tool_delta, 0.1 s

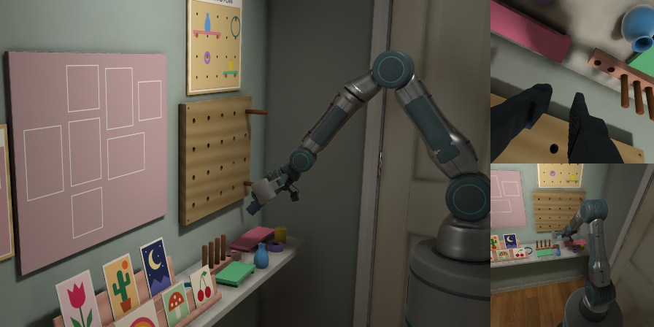R 34 498 1740, -62 75 25, -31 6 -95, 28. Base. Camera 665, 0 19 98, 100 -2 0

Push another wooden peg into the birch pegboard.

R498527512497519498500 B500500500
